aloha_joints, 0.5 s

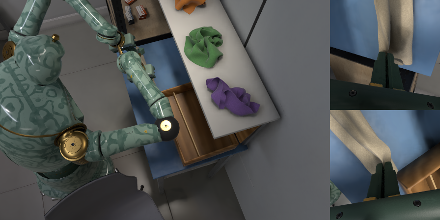R joints 114 30 -84 118 -145 122 -13, 535 -102 81, 34 -8 -94, 78 -53 32, 2. L joints 147 22 -121 116 -113 70 -47, 566 72 91, 46 -4 -89, -75 52 -41, 2. Torso joints 129. Base. Camera 237 -623 1144, 23 32 -92, 80 -59 0
[2.571, 0.381, -2.112, 2.029, -1.981, 1.215, -0.824, 0.01, 1.998, 0.521, -1.473, 2.056, -2.536, 2.132, -0.229, 0.02, 0.129, 0.000, 0.000, 0.000]

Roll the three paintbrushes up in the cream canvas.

[2.549, 0.448, -2.151, 2.243, -2.190, 1.189, -0.591, 0.01, 2.052, 0.475, -1.615, 2.208, -2.576, 2.075, 0.018, 0.02, 0.128, 0.000, 0.000, 0.000]
